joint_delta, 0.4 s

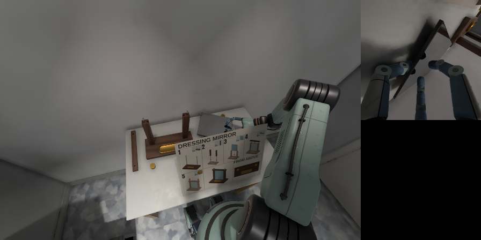R joints 49 62 87 63 71 -156, 420 -249 33, 43 70 -57, 30 49 82, 38, tips 0 -27 146, 23 13 147, -23 13 147. Torso joints 258. Base. Camera 45 188 758, 58 -18 -80, -30 -96 0

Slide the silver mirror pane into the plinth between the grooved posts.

R500500500500500500488t500502500i493496500m507496500
